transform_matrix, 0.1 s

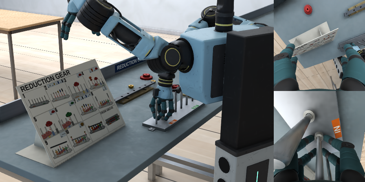R 292 102 32, -2 17 -99, -100 -8 1, 20, tips 19 -19 131, 19 17 131, -19 9 128, -19 -9 128. L 431 382 388, 0 0 -100, 0 -100 0, 112, tips 19 66 131, 19 -66 131, -19 -66 131, -19 66 131. Base. Camera -1076 1028 733, 81 -48 -34, -51 -86 0
right matrix: 0.078 -0.997 -0.024 0.292 -0.982 -0.081 0.169 0.102 -0.170 0.010 -0.985 0.032; gripper: 0.020; thumb: 0.019 -0.019 0.131; index: 0.019 0.017 0.131; middle: -0.019 0.009 0.128; ring: -0.019 -0.009 0.128
left matrix: 1.000 0.000 -0.002 0.431 0.000 -1.000 -0.001 0.382 -0.002 0.001 -1.000 0.388; gripper: 0.112; thumb: 0.019 0.066 0.131; index: 0.019 -0.066 0.131; middle: -0.019 -0.066 0.131; ring: -0.019 0.066 0.131
base: 0.000 0.000 0.000

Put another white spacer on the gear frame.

right matrix: 0.076 -0.997 -0.025 0.292 -0.982 -0.080 0.170 0.102 -0.171 0.011 -0.985 0.034; gripper: 0.035; thumb: 0.019 -0.027 0.131; index: 0.019 0.024 0.131; middle: -0.019 0.021 0.130; ring: -0.019 -0.021 0.130
left matrix: 1.000 0.000 -0.001 0.431 0.000 -1.000 0.000 0.382 -0.001 0.000 -1.000 0.388
